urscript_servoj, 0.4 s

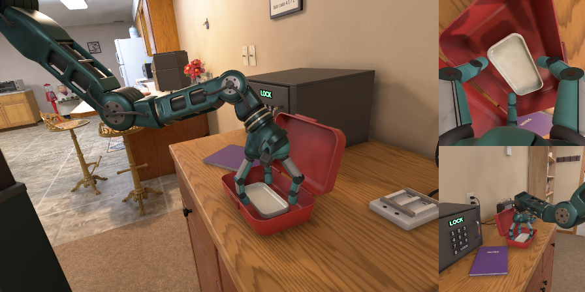R joints 74 34 68 -21 -68 -148, 194 -534 29, 0 0 -100, 26 97 0, 96, tips 0 -56 152, 49 29 152, -49 28 152. Torso joints 781. Camera -282 -674 338, 83 44 -36, 42 -90 -12
servoj([1.2959, 0.5951, 1.1917, -0.3590, -1.1852, -2.5753])
rq_move(89)
set_thumb([0.000, -0.056, 0.152])
set_index([0.049, 0.029, 0.152])
set_middle([-0.049, 0.028, 0.152])
set_torso([0.781])

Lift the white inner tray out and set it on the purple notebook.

servoj([1.2947, 0.5957, 1.1673, -0.3684, -1.1669, -2.5570])
rq_move(129)
set_thumb([0.000, -0.050, 0.152])
set_index([0.044, 0.025, 0.152])
set_middle([-0.042, 0.024, 0.152])
